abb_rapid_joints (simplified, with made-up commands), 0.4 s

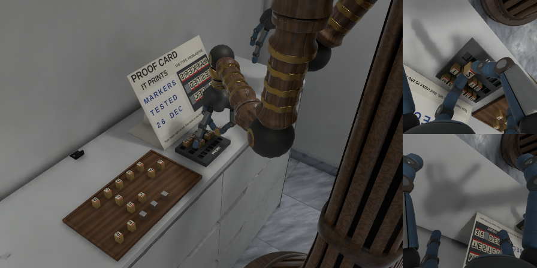R joints -51 27 83 106 -29 -108 -130, 569 -351 1121, 0 0 -100, 0 100 0, 195, tips 0 -110 179, 109 0 179, 0 109 179, -109 0 179. L joints -63 -2 35 97 1 -95 40, 480 38 975, 0 1 -100, -98 -21 0, 17, tips 0 18 179, 137 0 165, 0 -18 179, -137 0 164. Torso joints 732. Camera -300 833 1826, 58 -53 -62, -67 -74 1
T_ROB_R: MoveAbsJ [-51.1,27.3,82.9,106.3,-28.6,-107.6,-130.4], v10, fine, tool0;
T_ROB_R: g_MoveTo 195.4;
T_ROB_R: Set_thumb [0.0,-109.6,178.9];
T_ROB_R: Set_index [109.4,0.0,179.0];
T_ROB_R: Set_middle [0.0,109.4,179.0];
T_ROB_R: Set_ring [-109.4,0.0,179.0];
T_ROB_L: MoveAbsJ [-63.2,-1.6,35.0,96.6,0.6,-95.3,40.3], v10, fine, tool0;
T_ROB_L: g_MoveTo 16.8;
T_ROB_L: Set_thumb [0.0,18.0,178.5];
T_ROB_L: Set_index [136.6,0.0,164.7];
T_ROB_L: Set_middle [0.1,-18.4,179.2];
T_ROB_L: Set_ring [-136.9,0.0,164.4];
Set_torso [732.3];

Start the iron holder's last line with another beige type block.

T_ROB_L: MoveAbsJ [-63.3,-0.7,34.6,94.9,0.2,-94.2,40.8], v40, fine, tool0;
T_ROB_L: g_MoveTo 2.3;
T_ROB_L: Set_thumb [0.0,15.8,177.8];
T_ROB_L: Set_index [137.5,0.0,164.4];
T_ROB_L: Set_middle [0.0,-15.2,177.6];
T_ROB_L: Set_ring [-137.1,0.0,164.2];
